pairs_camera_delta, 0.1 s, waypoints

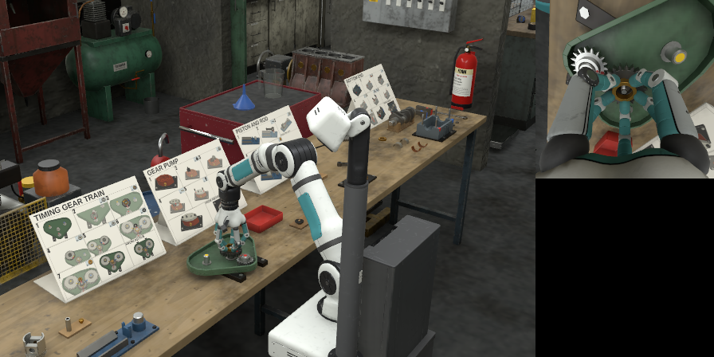R -129 233 2343, 0 91 41, -45 -36 81, 31, tips 0 -25 145, 23 -7 145, 13 18 145, -13 18 145, -23 -7 145. Base. Camera 1247, 0 -91 -41

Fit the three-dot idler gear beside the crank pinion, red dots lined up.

position x=+0 y=+15 z=+6 rotation rx=+0.6 ry=-0.4 rz=+0.3 grip=-14 thumb thumb_x=+0 thumb_y=+22 thumb_z=-13 index index_x=-32 index_y=+7 index_z=-21 middle middle_x=-16 middle_y=-25 middle_z=-19 ring ring_x=+17 ring_y=-20 ring_z=-15 little little_x=+29 little_y=+6 little_z=-19 | base forward=+0 left=+0 turn_left=+0.0
